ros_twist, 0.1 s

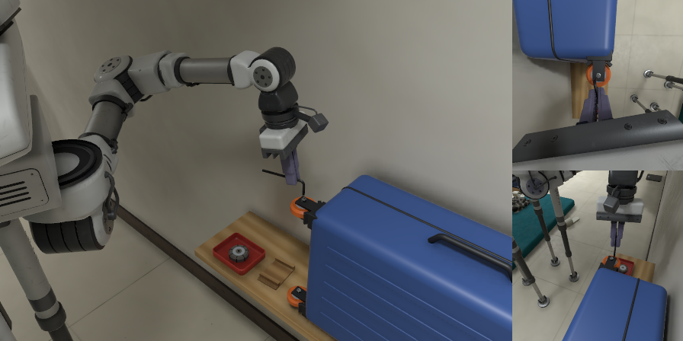R 645 9 374, 13 -15 -98, -81 -59 -1, 4. Base. Camera 285 -598 878, 34 75 -57, 90 -43 -2

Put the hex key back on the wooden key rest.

twist: {linear: {x: -0.021, y: 0.021, z: -0.002}, angular: {x: 0.01, y: 0.03, z: 1.78}}
gripper: {position: 0.005}
cmd_vel: {linear: {x: 0.000, y: 0.000}, angular: {z: 0.00}}
